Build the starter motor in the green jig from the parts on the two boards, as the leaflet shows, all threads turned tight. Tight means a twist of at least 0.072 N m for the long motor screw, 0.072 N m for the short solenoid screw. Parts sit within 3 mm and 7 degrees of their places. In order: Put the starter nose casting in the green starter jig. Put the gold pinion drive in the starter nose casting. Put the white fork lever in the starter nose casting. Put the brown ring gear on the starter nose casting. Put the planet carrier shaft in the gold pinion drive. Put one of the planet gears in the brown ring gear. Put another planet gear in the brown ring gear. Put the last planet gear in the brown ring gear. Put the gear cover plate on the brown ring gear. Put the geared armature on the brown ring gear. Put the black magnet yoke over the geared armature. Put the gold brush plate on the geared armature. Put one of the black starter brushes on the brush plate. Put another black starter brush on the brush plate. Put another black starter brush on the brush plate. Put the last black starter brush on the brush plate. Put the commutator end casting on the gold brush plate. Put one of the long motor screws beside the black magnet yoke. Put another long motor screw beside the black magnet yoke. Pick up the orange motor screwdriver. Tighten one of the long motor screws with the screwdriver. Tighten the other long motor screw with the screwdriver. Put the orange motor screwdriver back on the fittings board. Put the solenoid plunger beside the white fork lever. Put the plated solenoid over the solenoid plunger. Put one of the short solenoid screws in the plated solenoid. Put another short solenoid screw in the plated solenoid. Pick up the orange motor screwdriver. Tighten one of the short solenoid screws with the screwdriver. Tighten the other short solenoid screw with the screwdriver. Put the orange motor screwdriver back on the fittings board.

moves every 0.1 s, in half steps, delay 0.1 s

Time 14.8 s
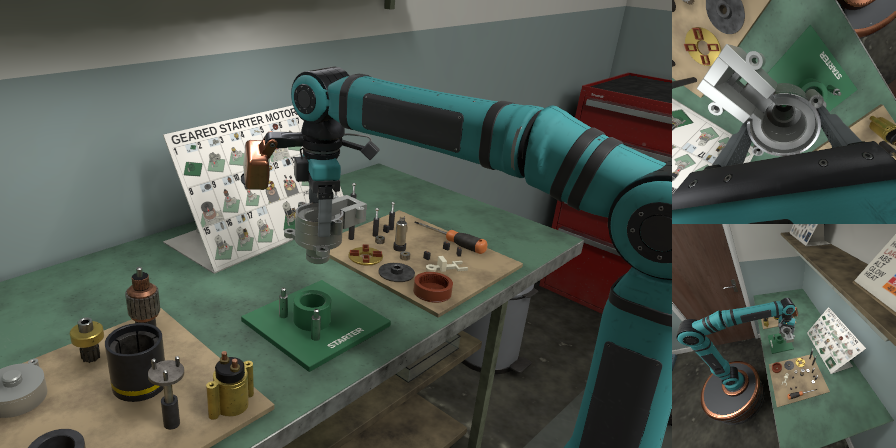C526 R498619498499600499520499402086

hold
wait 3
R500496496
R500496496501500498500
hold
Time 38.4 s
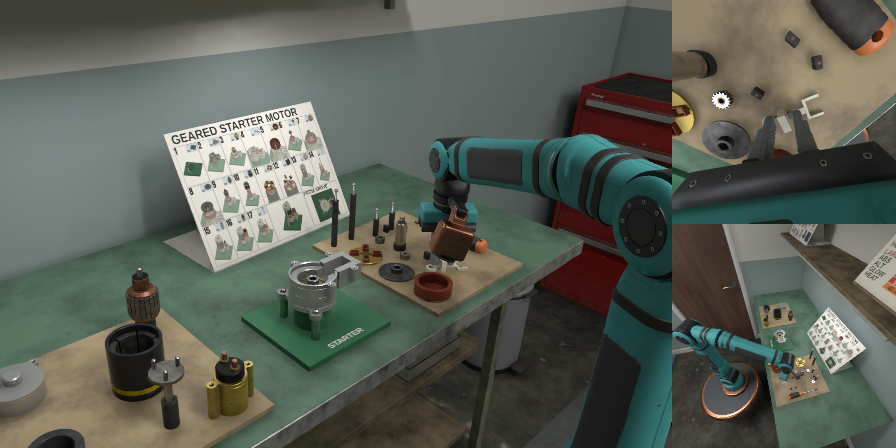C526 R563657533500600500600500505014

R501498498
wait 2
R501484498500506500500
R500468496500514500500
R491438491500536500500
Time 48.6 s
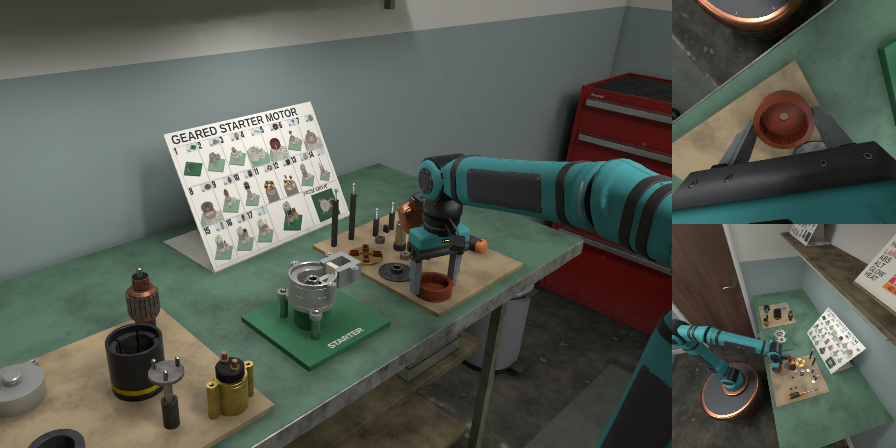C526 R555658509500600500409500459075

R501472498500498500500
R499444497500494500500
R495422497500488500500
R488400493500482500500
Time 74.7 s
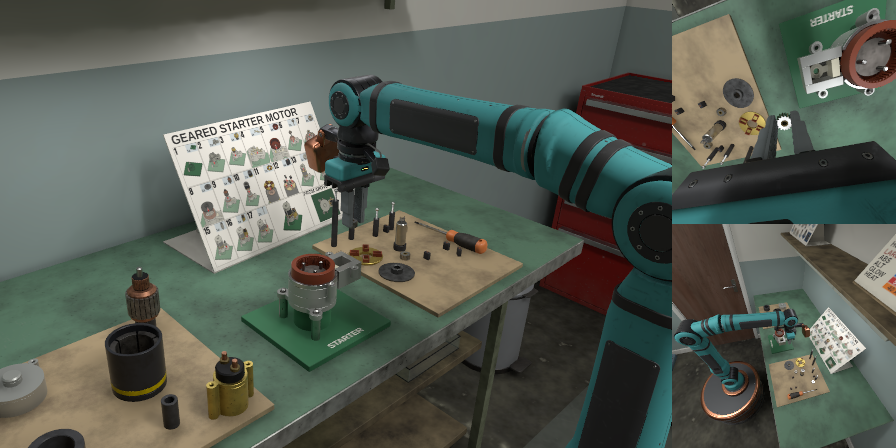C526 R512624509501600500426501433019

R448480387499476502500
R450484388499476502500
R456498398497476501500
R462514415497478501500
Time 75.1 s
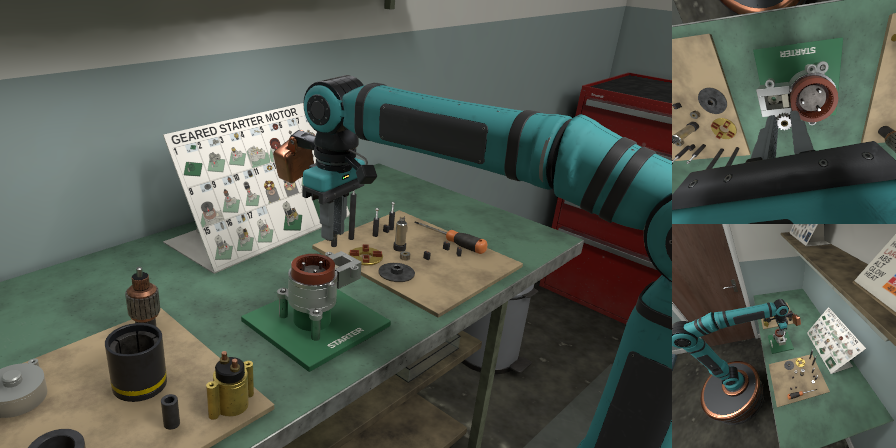C526 R503621488501600501437501422019

R475524445497482501500
R488528473499488502500
R496520491
hold
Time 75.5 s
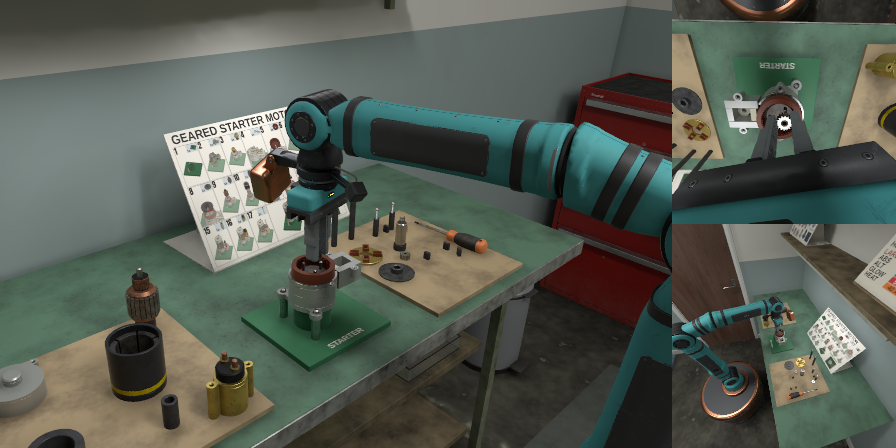C526 R497624476501600500447500415019

R501500498500500500500
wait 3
R503498499
hold
R503500502
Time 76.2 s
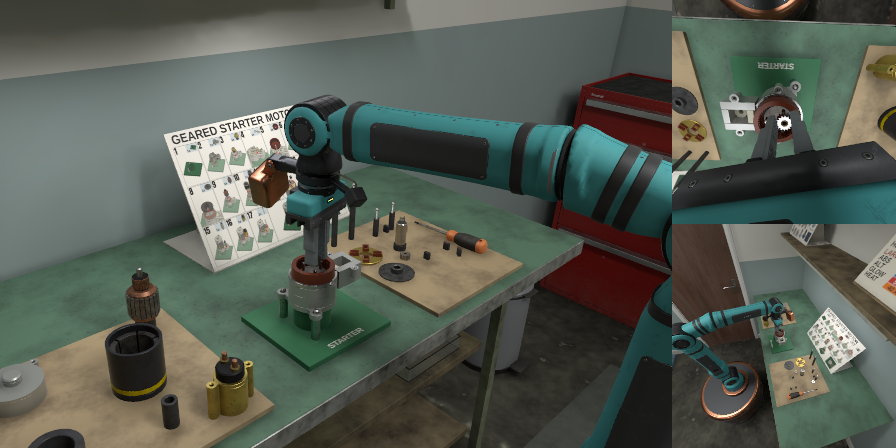C526 R497626476500600500448500415019

hold
R503498499
hold
hold
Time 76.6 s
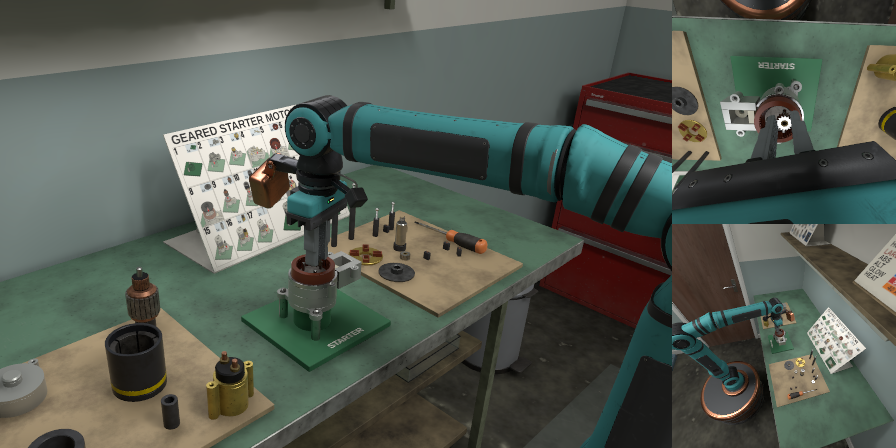C526 R497626476500600500448500415019

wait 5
R500498500500508500500
R498498499500518500500
R497500498500528500500
R495500497500534500500
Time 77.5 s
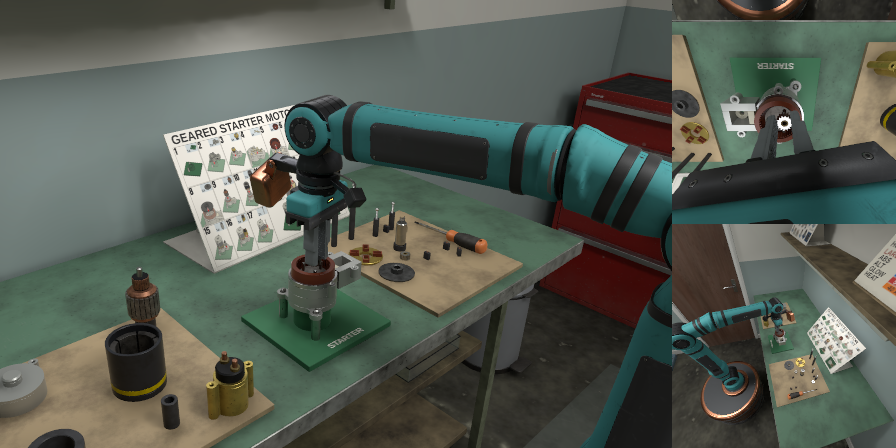C526 R497626476500600500443500418019

R495500497500534500500
R497500496502528501500
R499508497502516501500
R501516498
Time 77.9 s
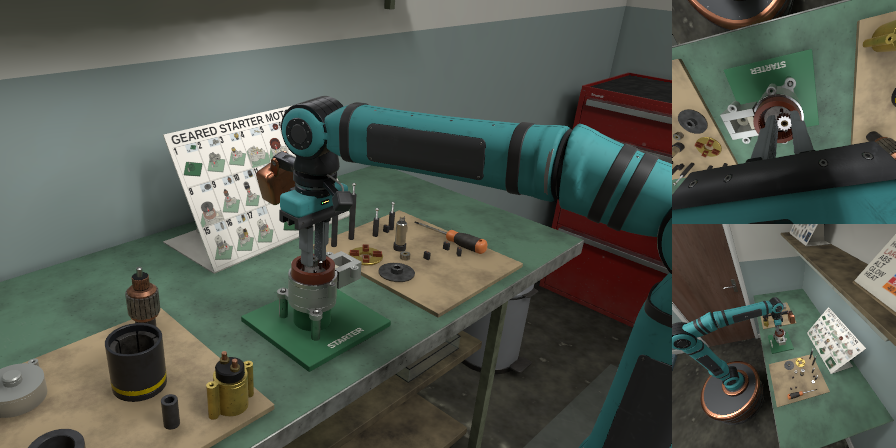C526 R496626476500600500428500431019

R501518498
R503516499
hold
R503510499
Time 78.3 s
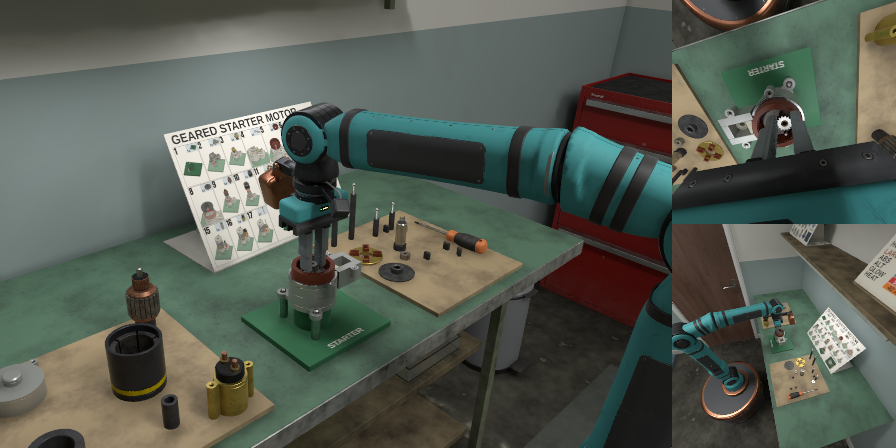C526 R496629476500600501426500433019

R503510499498500499500
hold
hold
R503498499
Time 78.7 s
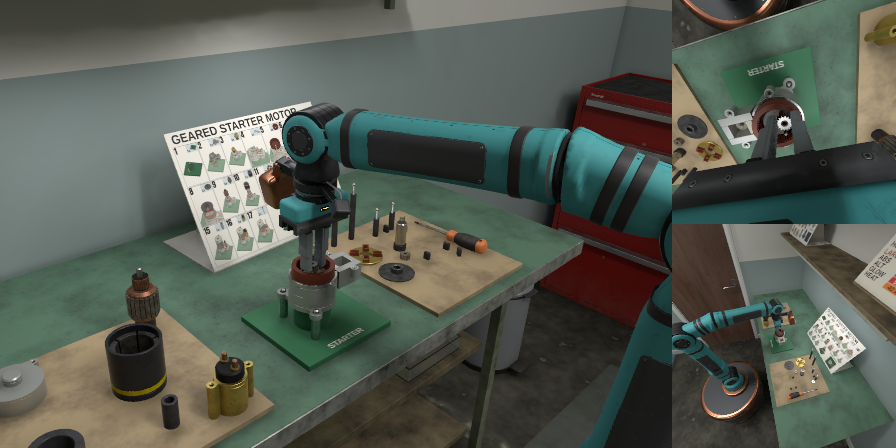C526 R496629476500600500426500433019

R503490499
R503488499
hold
hold
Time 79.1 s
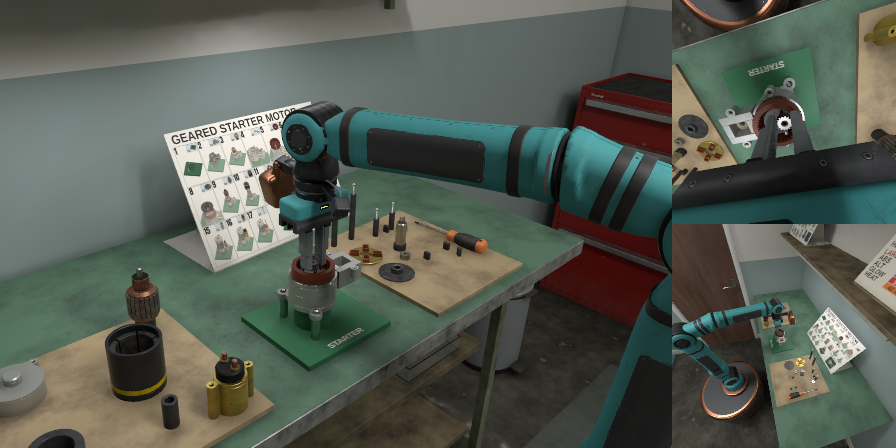C526 R496628476500600500426500433019

hold
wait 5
R501502498498500499500
R501506498
R501512498498500499500
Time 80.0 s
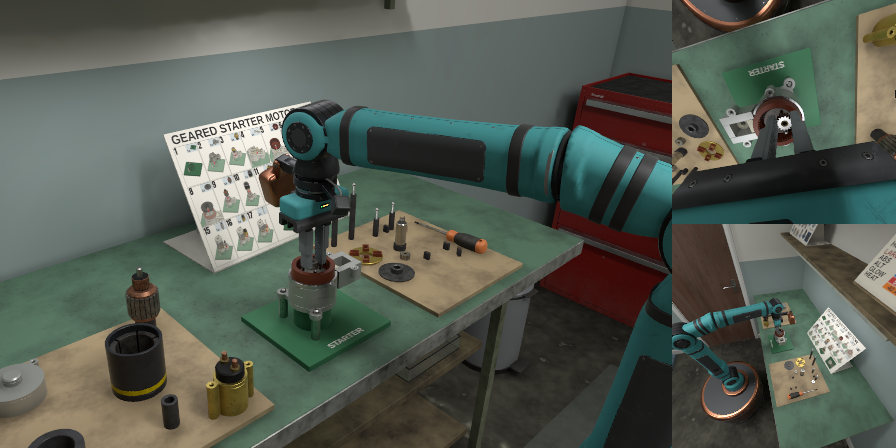C526 R496628476500600499426500433019

R501512498
R504510497
hold
hold
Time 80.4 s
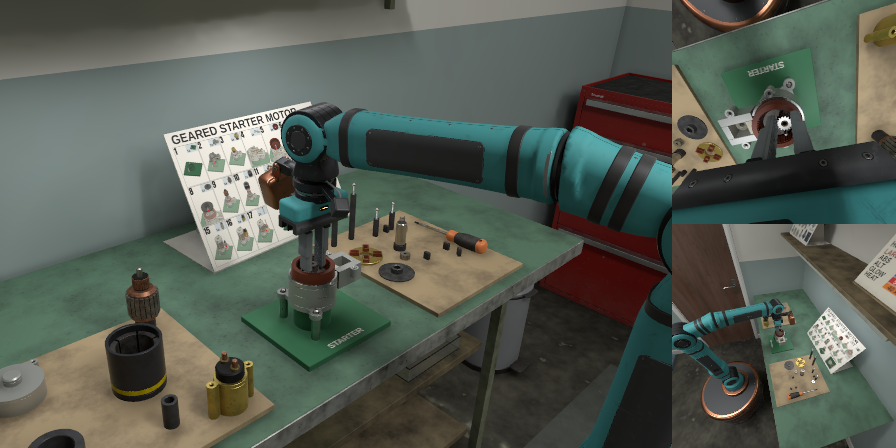C526 R496629476500600499426500433019

R503500499
R503492499
R503490499
hold
hold
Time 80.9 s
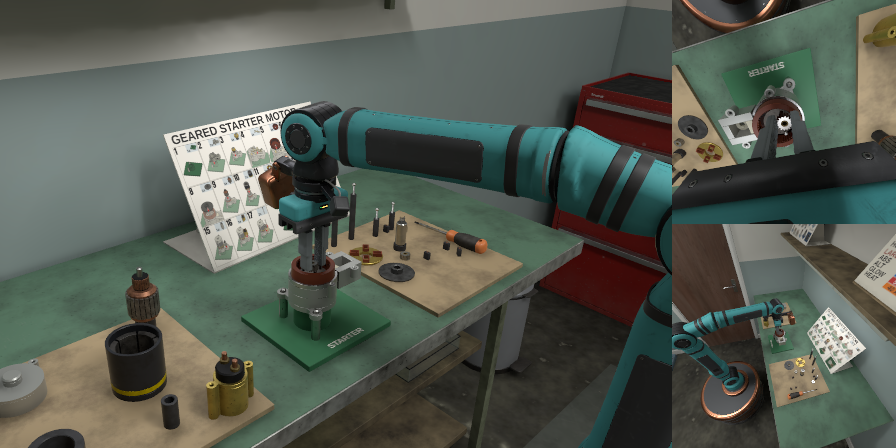C526 R496628476501600499426500433019

hold
R501502498
R498506499
R498510499
R500510500
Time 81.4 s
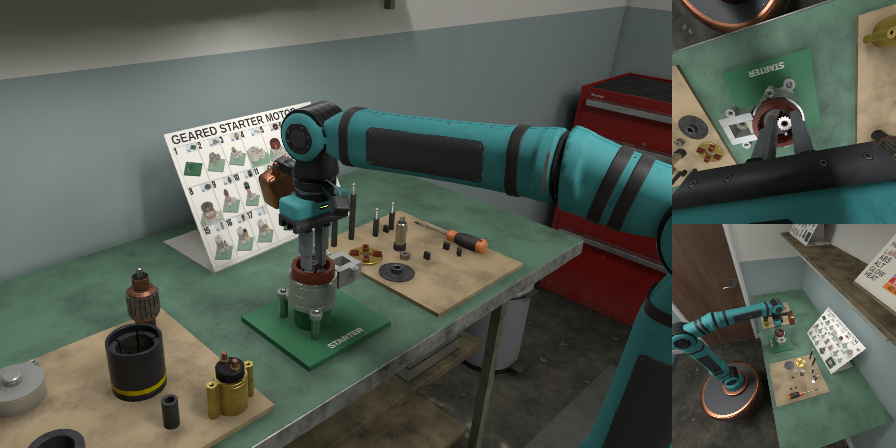C526 R496628476501600499426500433019

hold
R503510499
hold
hold
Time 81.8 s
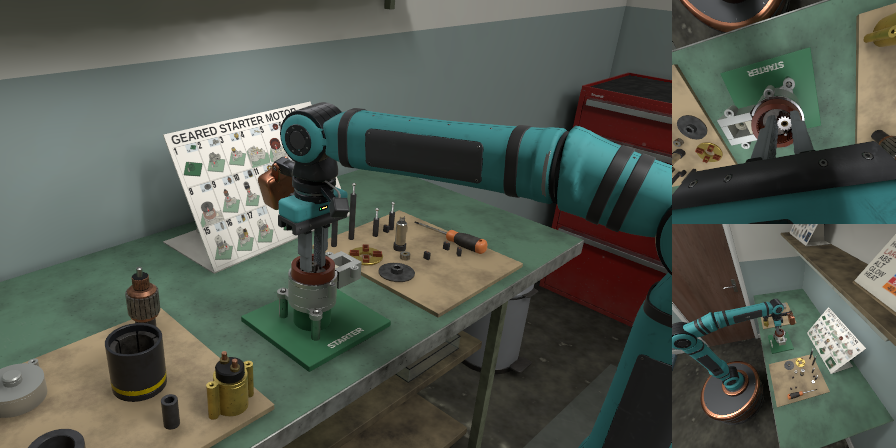C526 R496629476500600499426500433019

R501500498
R501492498
R501490498
R503490499
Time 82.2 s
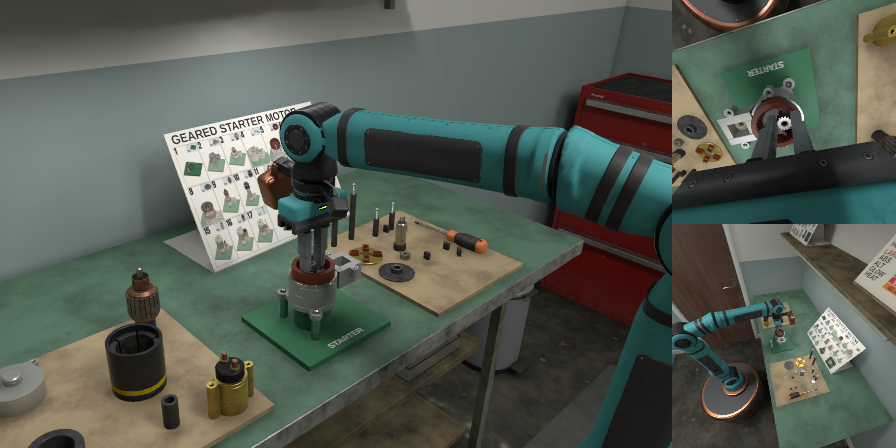C526 R495628476501600499426500433019

hold
hold
hold
R504502497
R505506496
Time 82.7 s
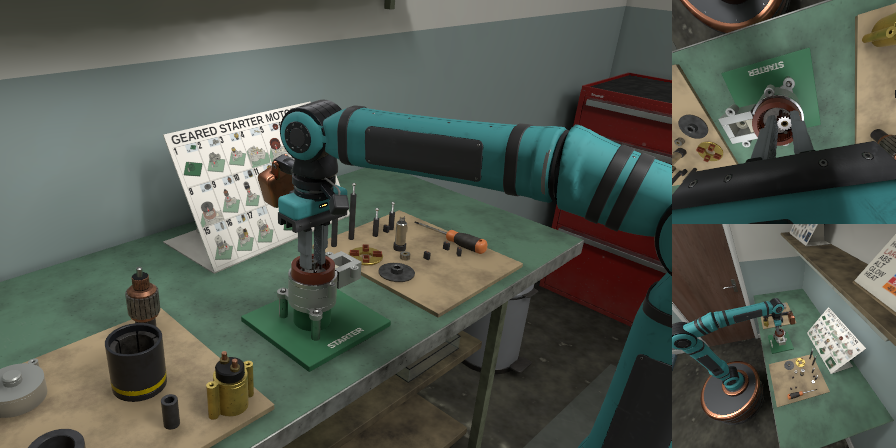C526 R496628476501600499426500433019

R505510496
R504510497
hold
R503510499
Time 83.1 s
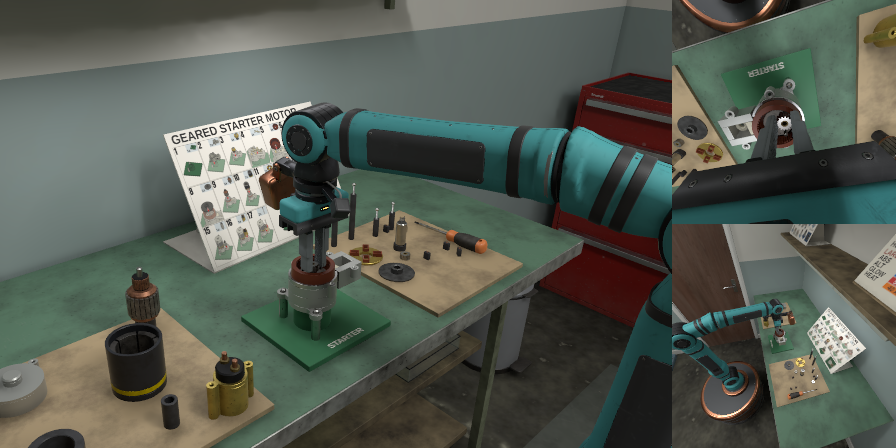C526 R496629476500600499426500433019

hold
hold
R503500499
R503492499
R504490497
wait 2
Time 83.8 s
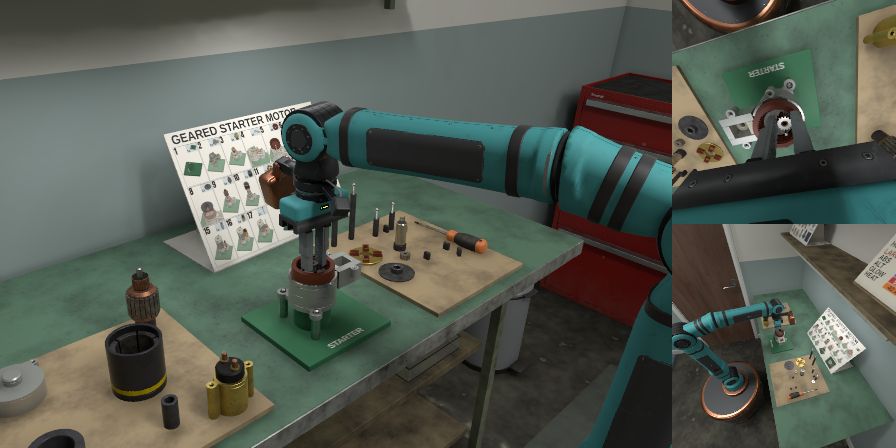C526 R496628476501600499426500433019

hold
R498502499
R498506499
R498510499
R501510498
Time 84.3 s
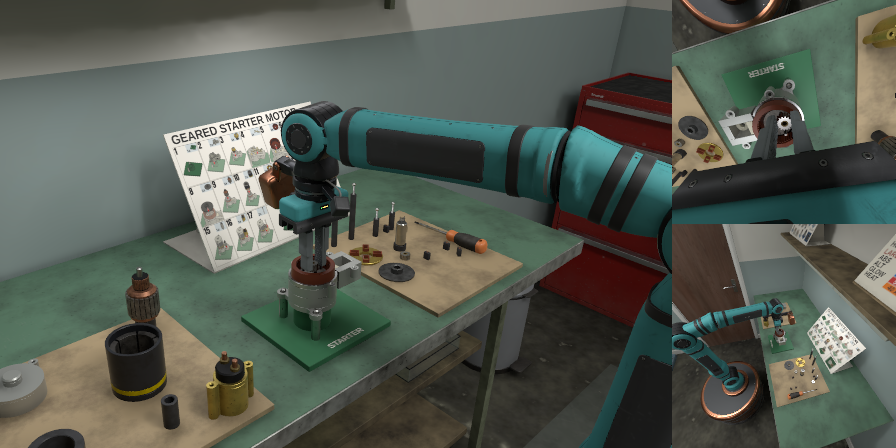C526 R496628476501600499426500433019

R501510498
hold
hold
R501500498
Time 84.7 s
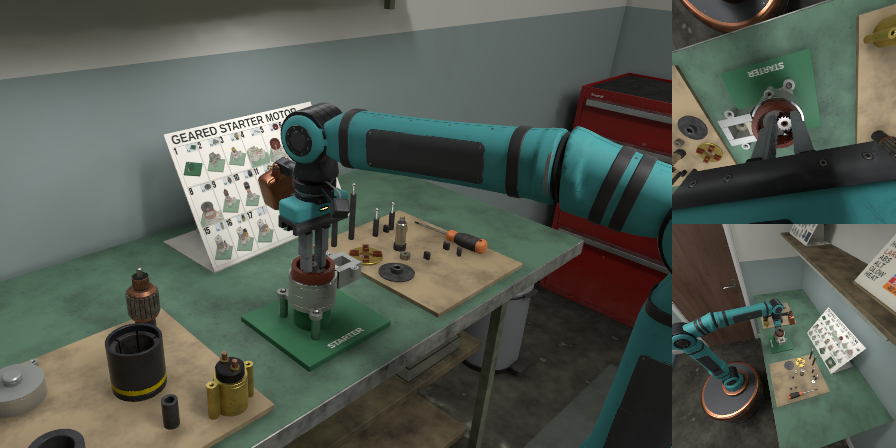C526 R496629476501600499426500433019

R501492498
R501490498
hold
hold
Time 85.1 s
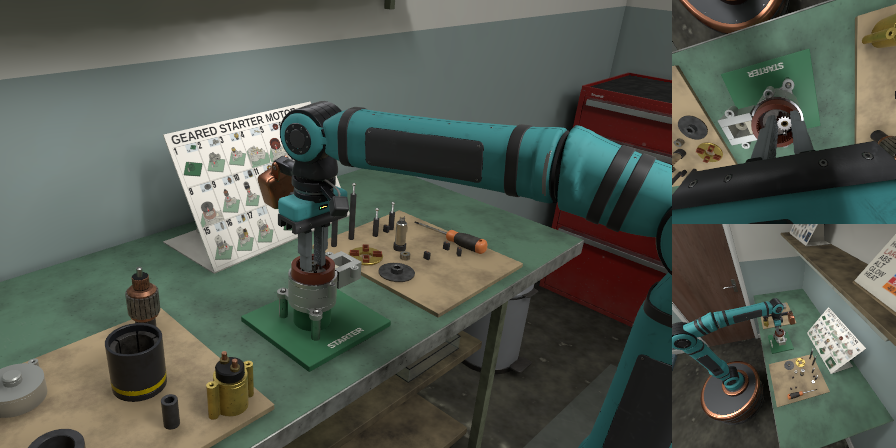C526 R496628475501600499426500433019

hold
R503500502
R505504503
R503510502
R502512501
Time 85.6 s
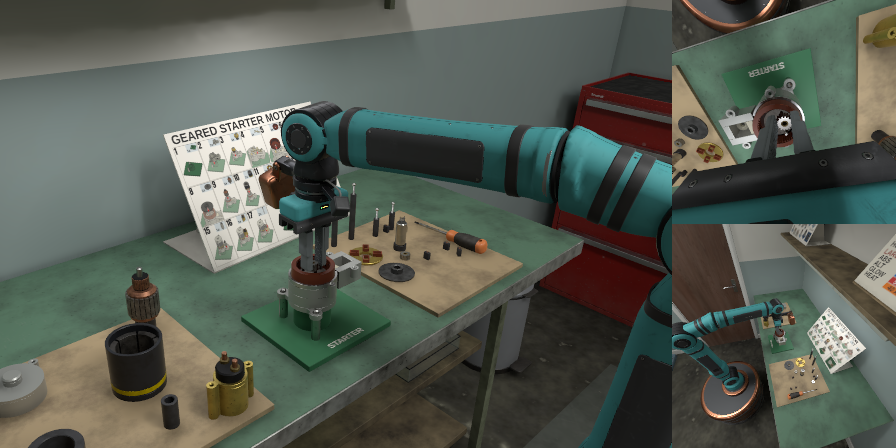C526 R496629476501600499426500433019

hold
hold
R502500501
R503492499
R503490499
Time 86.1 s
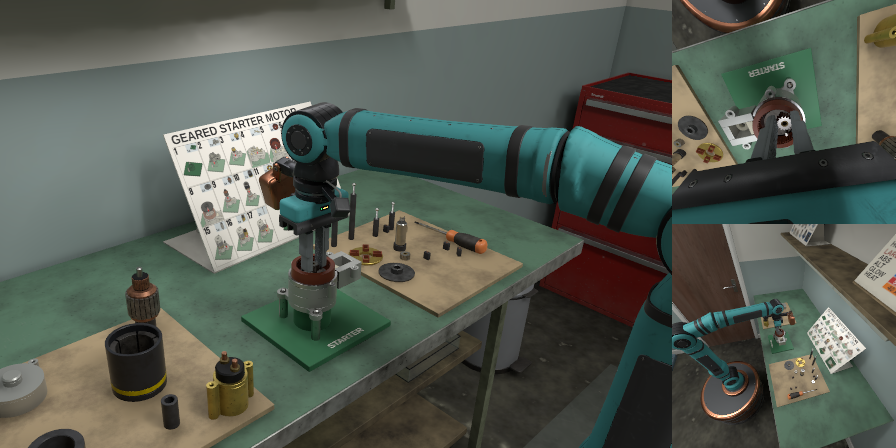C526 R496629476501600499426500433019

hold
R501494498
hold
hold
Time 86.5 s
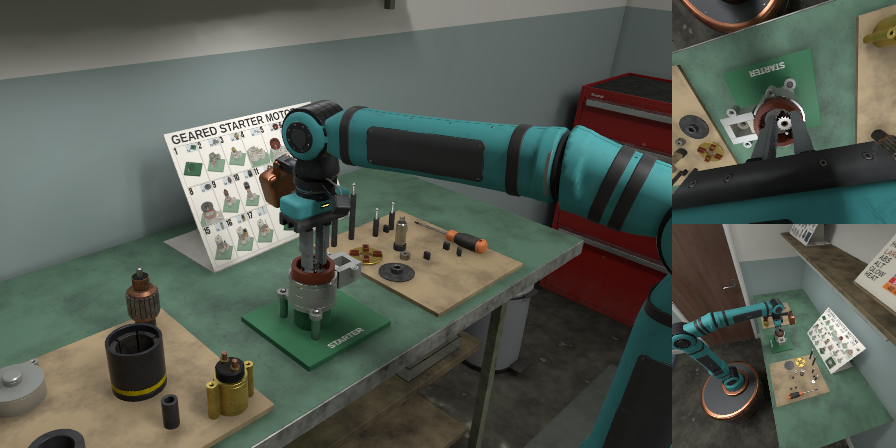C526 R496628476501600499426500433019

R500502500
R497506501
R497510501
R498510499
R501508498
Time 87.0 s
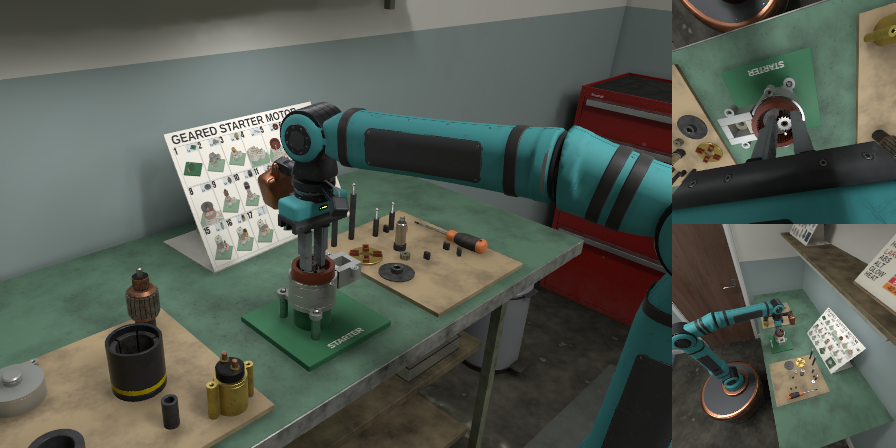C526 R495629476501600499426500433019

hold
hold
R501498498
R501490498
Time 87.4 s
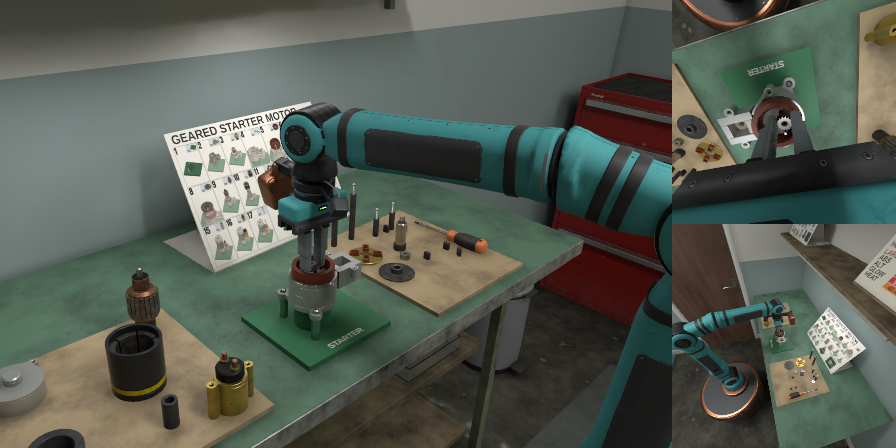C526 R495629476501600499426500433019

R501488498
hold
hold
hold
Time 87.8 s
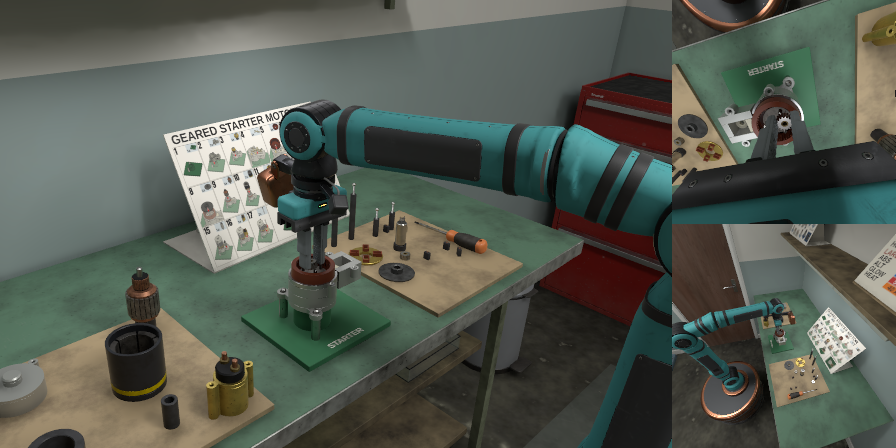C526 R495628476501600499426500433019

R502502497
R501506494
R501510494
R502510497
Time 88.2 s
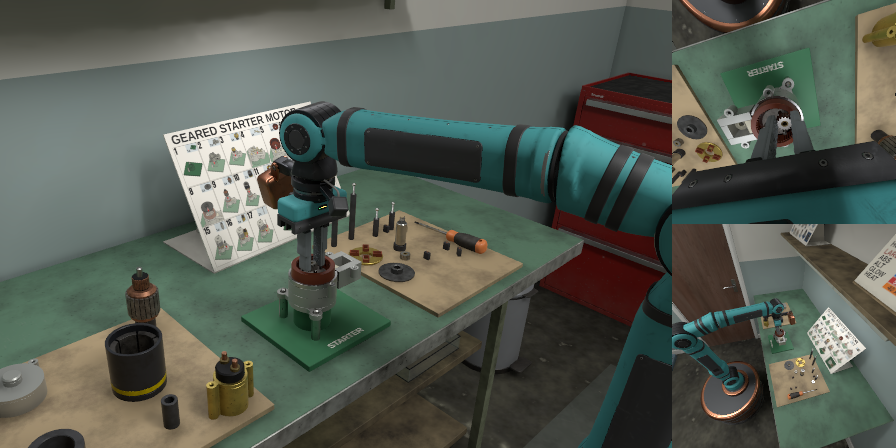C526 R495629476501600499426500433019

R501508498
hold
hold
R501498498
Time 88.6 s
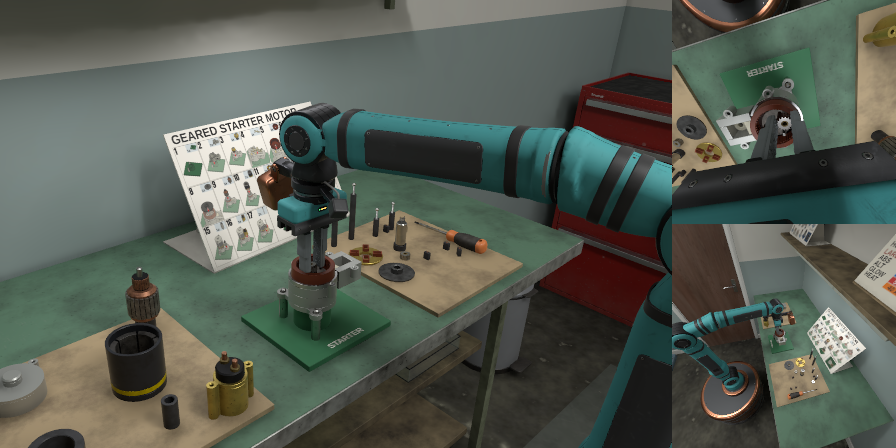C526 R495629476501600499426500433019

R501490498
R501488498
hold
hold
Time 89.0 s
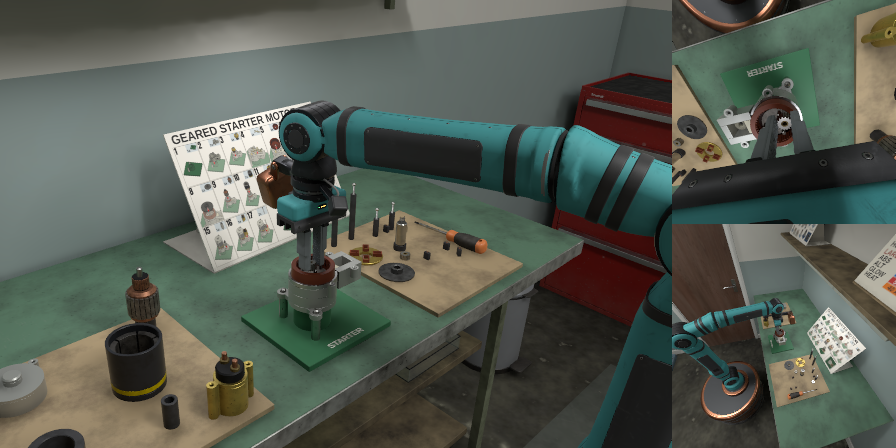C526 R495628476501600499426500433019

R503498499
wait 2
R504502497
R505506496
R505510496
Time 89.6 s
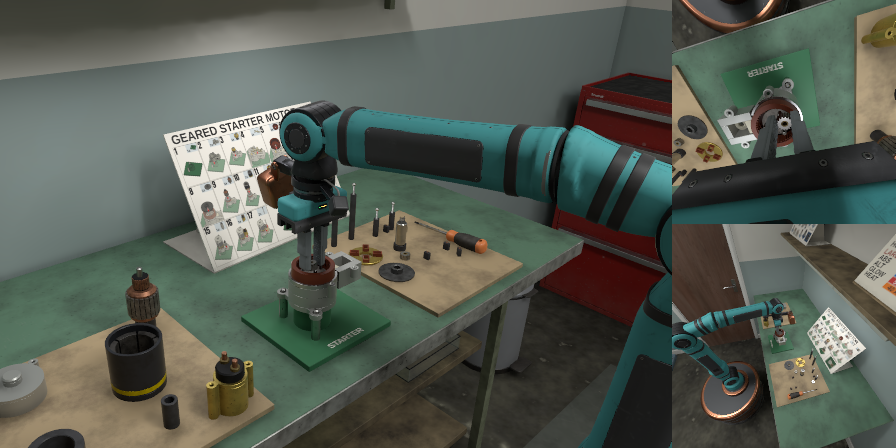C526 R495628475501600499426500433019

R504510497
hold
hold
R501500498
R502490497
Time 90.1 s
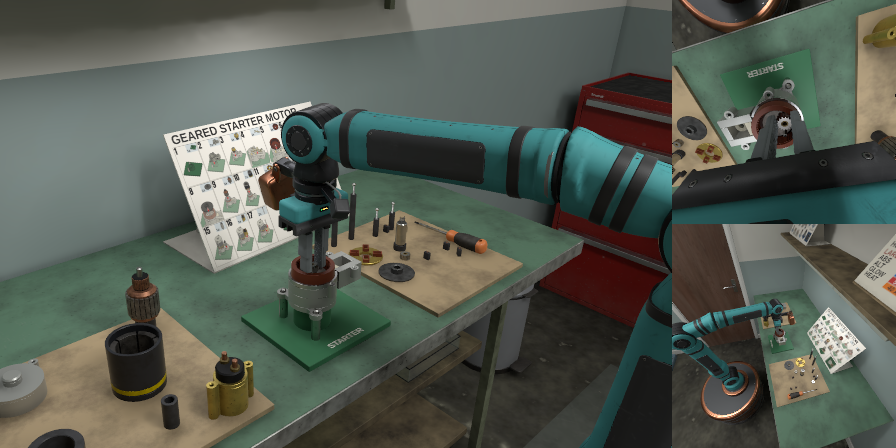C526 R496629475500600499426500433019

hold
R503490499
hold
hold
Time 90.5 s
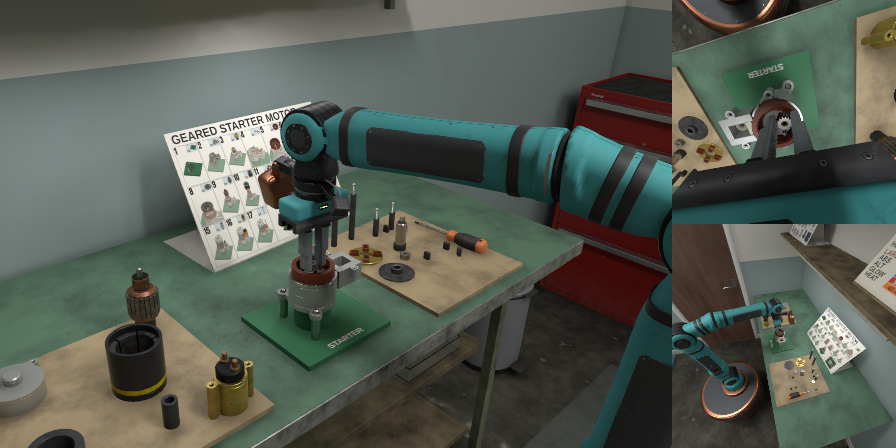C526 R496628475501600499426500433019

hold
R504502500
R506506501
R504510500
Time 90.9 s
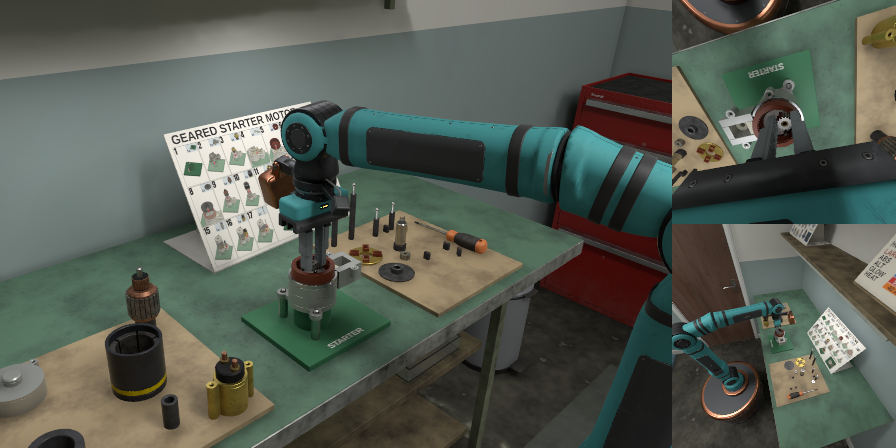C526 R496628475501600499426500433019

R503510499
R503508499
hold
hold
R501500498
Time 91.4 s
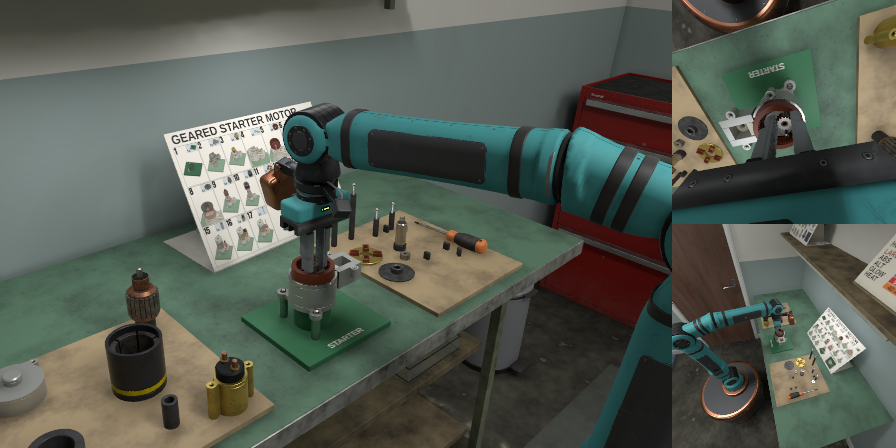C526 R496629475500600499426500433019

R501492498
R501490498
R503490499
hold
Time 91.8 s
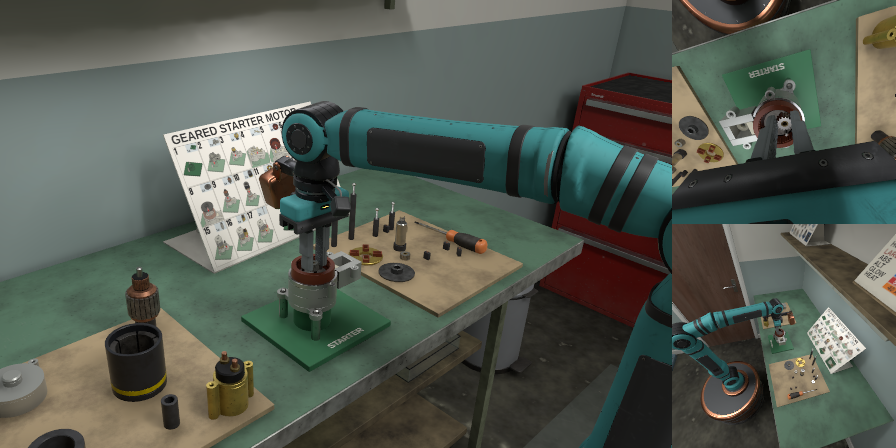C526 R496628475501600499426500433019

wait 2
R502502501
R503506504
R503510504
R502510501
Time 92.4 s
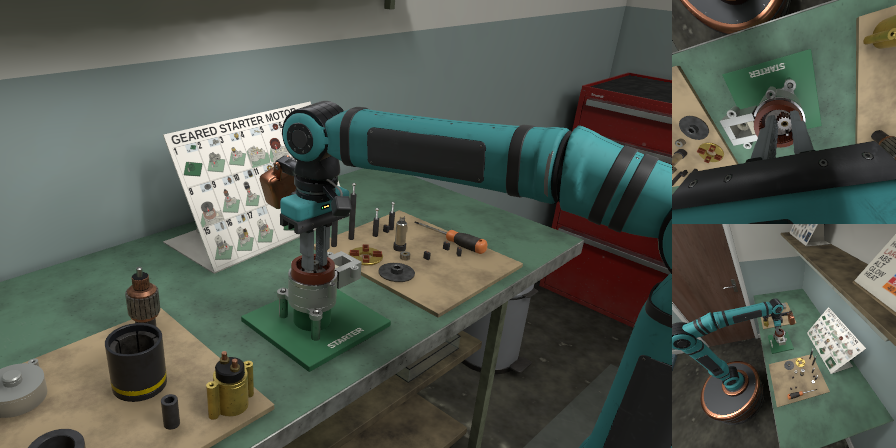C526 R496628476501600499426500433019

R501508498
hold
hold
hold
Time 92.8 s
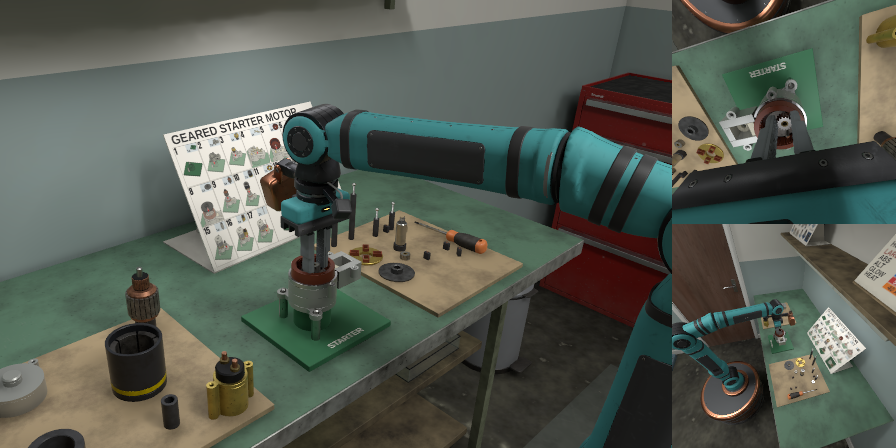C526 R497630476501600499426500433019

hold
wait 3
R504498500
R507498499
R509498500
